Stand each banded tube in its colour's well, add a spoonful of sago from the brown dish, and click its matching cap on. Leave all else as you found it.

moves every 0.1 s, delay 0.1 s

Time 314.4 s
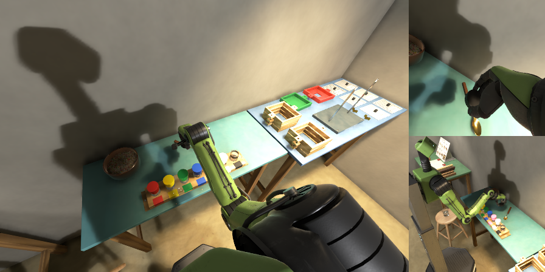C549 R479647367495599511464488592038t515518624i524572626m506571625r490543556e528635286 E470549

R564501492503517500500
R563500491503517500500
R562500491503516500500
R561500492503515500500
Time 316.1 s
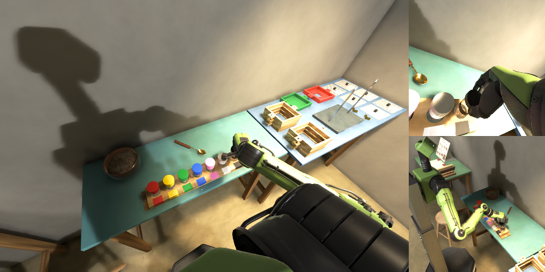C549 R535649360502597522509478597038t515518624i524572626m506571625r490543556e591612279 E470549

R500509500500496500500
R500507502500497500500
R500505503
R500503504500501500500
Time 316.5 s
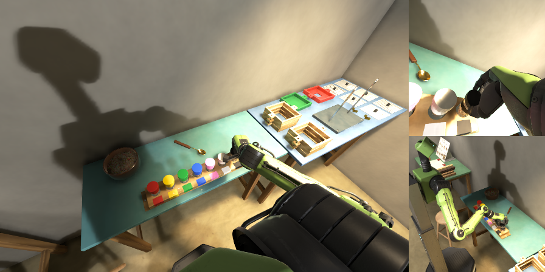C549 R535652360501597522504478597038t515518624i524572626m506571625r490543556e592612278 E470549

R500502504499504500500
R500503503497507501500
R500502501496509501500
R500500501496510500500
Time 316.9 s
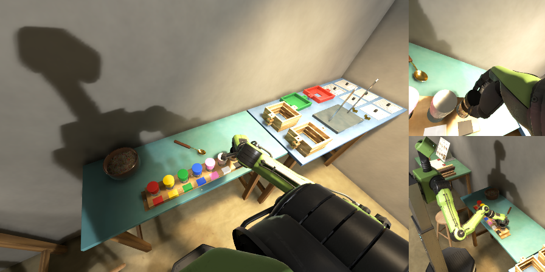C549 R535654361502598519511480597038t515518624i524572626m506571625r490543556e588615278 E470549

R500500500495510500500
R500500501495510501500
R500500501496510501500
R500500501496510501500
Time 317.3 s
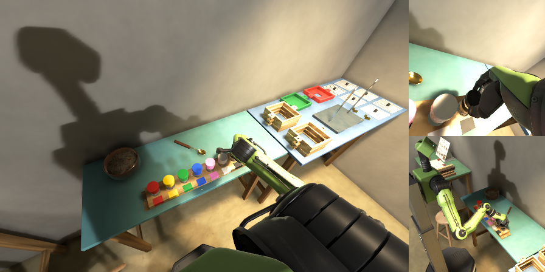C549 R535654361503599513525487596038t515518624i524572626m506571625r490543556e582620280 E470549

R501501500496510501500
R500501500496510501500
R500500501496510501500
R500500501496510501500
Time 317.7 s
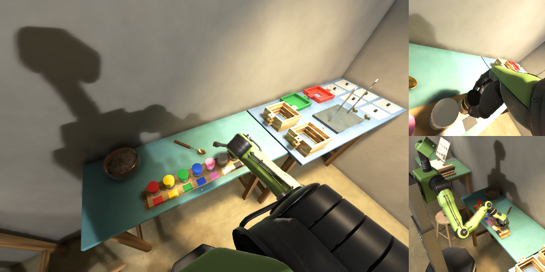C549 R535654361502600506539494592038t515518624i524572626m506571625r490543556e576623283 E470549

R500501500496510502500
R501501500497509502500
R501500500498506501500
hold
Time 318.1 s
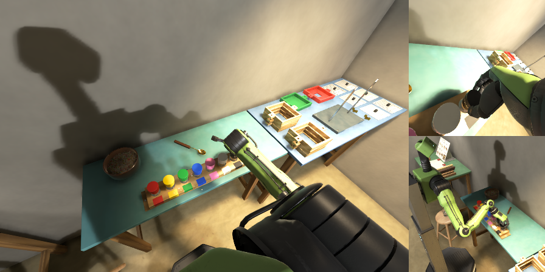C549 R535654361500600500552500586038t515518624i524572626m506571625r490543556e571625286 E470549

hold
R500500500
R500501500t502526493i499487496m499488495
R500504500500499500500t503529493i498486497m499487495
R500508500500497500500t503529492i498486496m499486495
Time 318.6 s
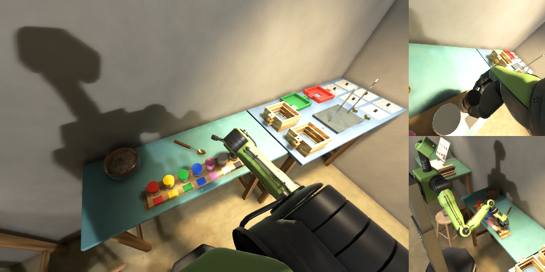C549 R535655361500600500552500586038t515518624i524571625m506571625r490543556e571625286 E470549

R500509500500497500500m500487495
R501511499500497500500
R501511500
R501509500
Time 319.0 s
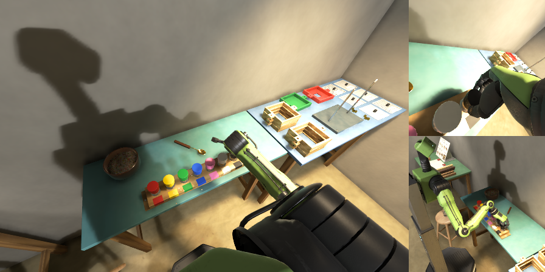C549 R535656362500600501548499588037t516519624i523572625m506571624r490543556e571625286 E470549

R501504500498502500500
R501498500498504500500
R500493500499505500500
R500489500500504500500
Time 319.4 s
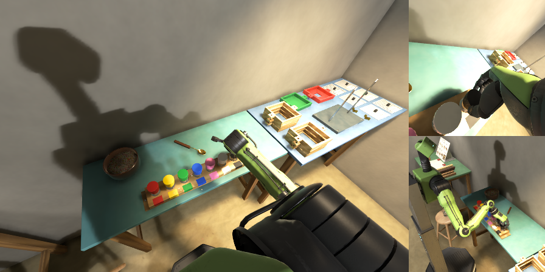C549 R535655361500600500551500586037t516519624i523572625m506571624r490543556e571625285 E470549

R501490500500503500500
hold
R500499500
hold
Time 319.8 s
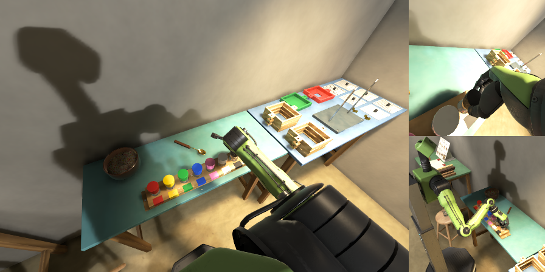C549 R535653361500600500554500584037t516519624i523572625m506571624r490543556e571625287 E470549

hold
hold
R500506500500498500500
R500511500500496500500
